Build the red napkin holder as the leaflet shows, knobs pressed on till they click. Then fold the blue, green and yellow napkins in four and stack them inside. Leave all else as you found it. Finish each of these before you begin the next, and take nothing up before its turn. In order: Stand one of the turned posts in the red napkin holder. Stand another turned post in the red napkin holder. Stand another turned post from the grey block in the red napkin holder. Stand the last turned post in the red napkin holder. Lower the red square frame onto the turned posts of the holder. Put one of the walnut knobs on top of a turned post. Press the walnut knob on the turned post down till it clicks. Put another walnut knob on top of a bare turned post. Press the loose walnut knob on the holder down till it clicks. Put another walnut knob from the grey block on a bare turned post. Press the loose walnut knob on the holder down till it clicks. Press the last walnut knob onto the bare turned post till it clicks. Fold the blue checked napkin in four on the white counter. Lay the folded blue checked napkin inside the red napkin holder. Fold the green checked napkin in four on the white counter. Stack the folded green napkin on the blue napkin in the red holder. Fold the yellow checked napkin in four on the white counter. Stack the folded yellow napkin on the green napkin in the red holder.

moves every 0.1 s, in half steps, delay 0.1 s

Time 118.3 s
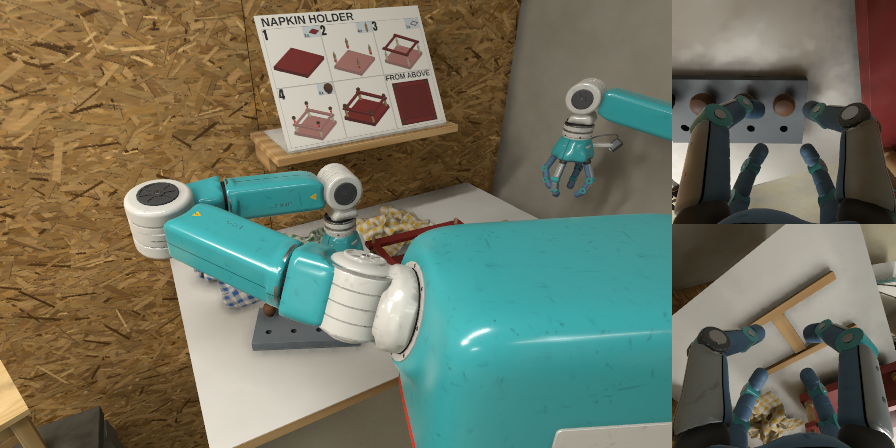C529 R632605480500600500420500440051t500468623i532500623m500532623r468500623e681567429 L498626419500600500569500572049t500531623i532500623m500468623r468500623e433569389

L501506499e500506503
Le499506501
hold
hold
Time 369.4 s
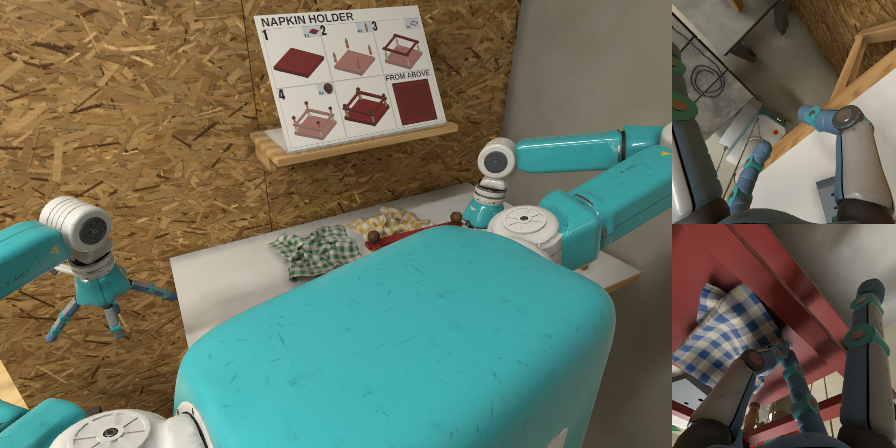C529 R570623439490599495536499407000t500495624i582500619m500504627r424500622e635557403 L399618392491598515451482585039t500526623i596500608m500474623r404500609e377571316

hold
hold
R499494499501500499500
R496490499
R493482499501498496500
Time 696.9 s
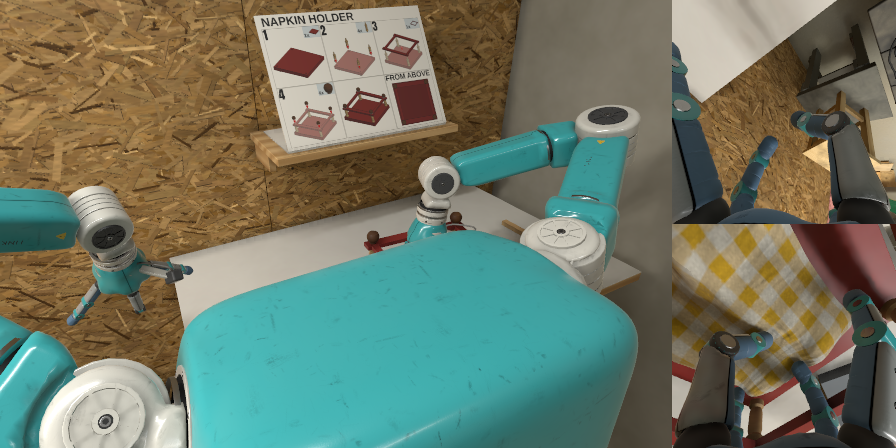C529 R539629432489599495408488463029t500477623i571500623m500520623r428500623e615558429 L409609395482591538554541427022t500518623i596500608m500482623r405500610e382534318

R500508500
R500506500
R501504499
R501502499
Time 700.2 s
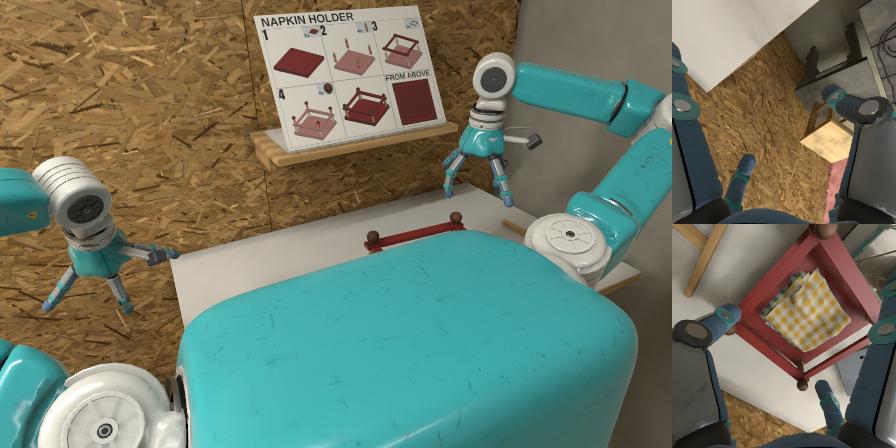C529 R567584443497600506407499463100t500443623i596500609m500556623r404500609e631550409 L407595388482591538554541427089t500551623i596500608m500449623r405500610e381534306

R570480527506500503500 L502478489
R570482527507500501500 L501478490
R562484524507500501500 L501480490
R552486521 L500484492
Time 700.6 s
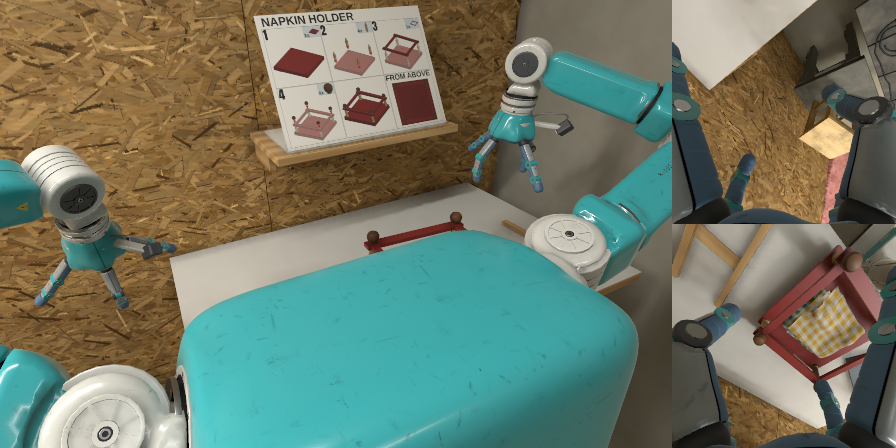C529 R584579450495599511407499463100t500443623i596500608m500556623r404500609e638553399 L408590386482591538554541427089t500551623i596500608m500449623r405500610e381534303

R539490514501502501500 L500488494
R524492509501500501500 L501490496
R512494505503500500500
hold
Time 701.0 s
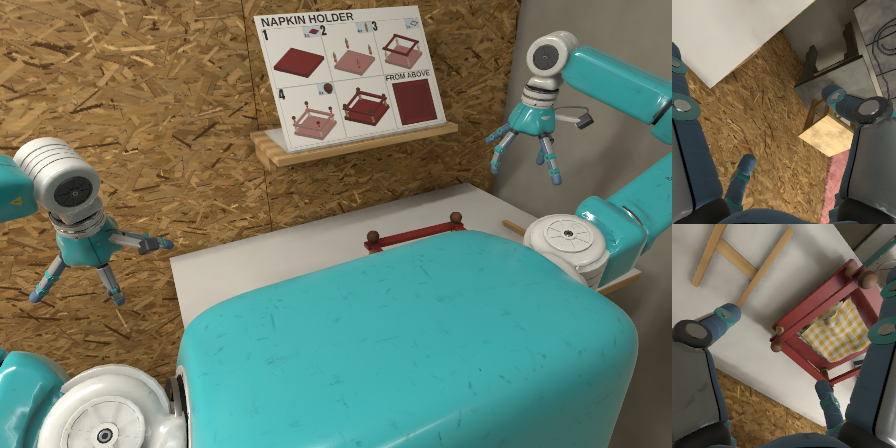C529 R591577453494599512407499463100t500443623i596500608m500556623r404500609e639553397 L408588385482591538554541427089t500551623i596500608m500449623r405500610e381535302

R499498499
hold
hold
hold
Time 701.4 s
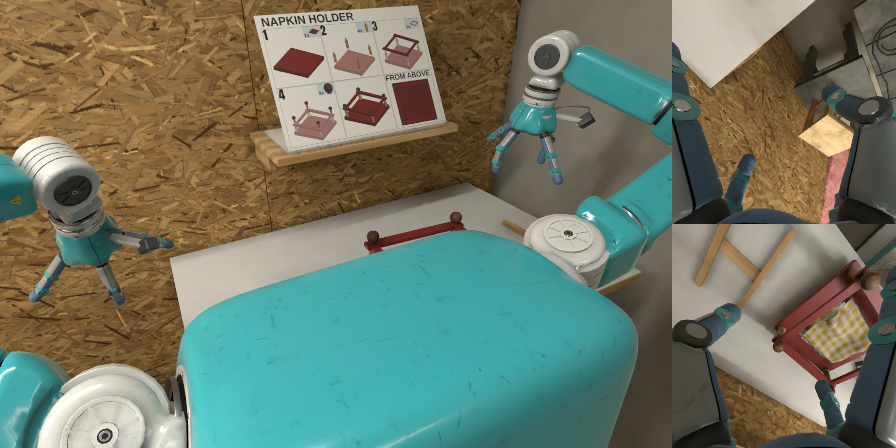C529 R591577453494599513407499463100t500443623i596500609m500556623r404500609e639553397 L408588385482591538554541427089t500551623i596500608m500449623r405500610e381535302

hold
hold
hold
hold
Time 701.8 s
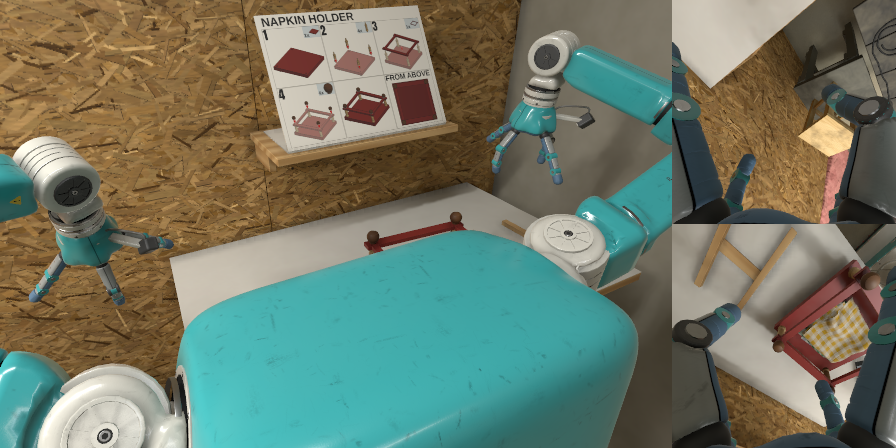C529 R591577453494599513407499463100t500443623i596500608m500556623r404500609e639553397 L408588385482591538554541427089t500551623i596500608m500449623r405500610e381535302

hold
hold
hold
hold
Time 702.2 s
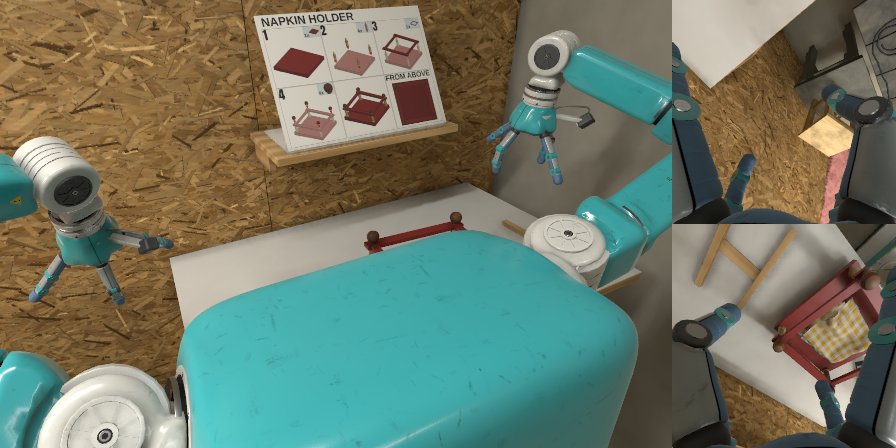C529 R591577453494599513407499463100t500443623i596500608m500556623r404500609e639553397 L408588384482591538554541427089t500551623i596500608m500449623r405500610e381535302

done
